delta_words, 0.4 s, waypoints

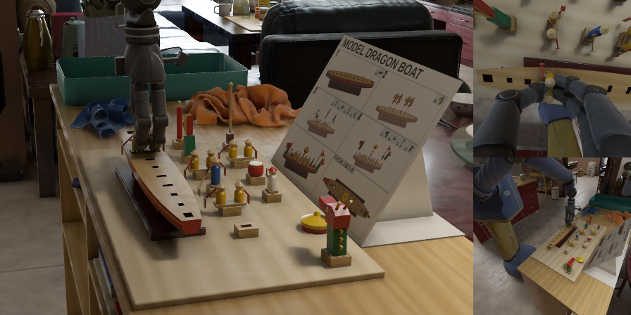R -156 422 1328, 2 100 -2, 36 -2 -93, 2, tips 0 -13 176, 15 12 178, -15 11 177. Camera 525, 1 32 95, 100 -2 0

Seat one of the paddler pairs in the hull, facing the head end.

R up 1 tipaway 0 open 7t500496500i500504500m500504500
